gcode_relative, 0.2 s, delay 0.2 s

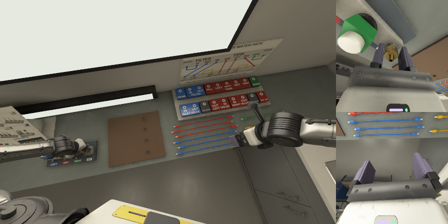R 370 -269 331, 7 5 -100, 52 -85 -1, 94. L 174 499 71, 0 0 -100, 82 -57 0, 37. Base. Head 12 69. Camera 215 12 836, 36 8 -93, 21 -98 0

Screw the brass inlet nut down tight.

T2 G91 G1 X0.0 Y0.0 Z0.0 A0.0 B0.0 C0.0 S19.5
